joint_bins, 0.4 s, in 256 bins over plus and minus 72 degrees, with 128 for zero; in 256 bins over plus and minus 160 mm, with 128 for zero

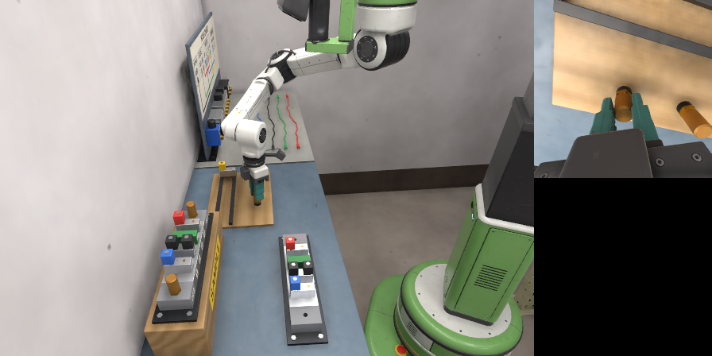R joints 27 74 -114 109 -114 73 -144, 638 183 912, 0 1 -100, 79 -61 0, 24. Torso joints 558. Base. Camera 212 954 1576, 37 -74 -56, -91 -42 -5

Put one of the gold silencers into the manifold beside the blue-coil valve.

128 129 129 129 129 129 128 1 128 128 128 128
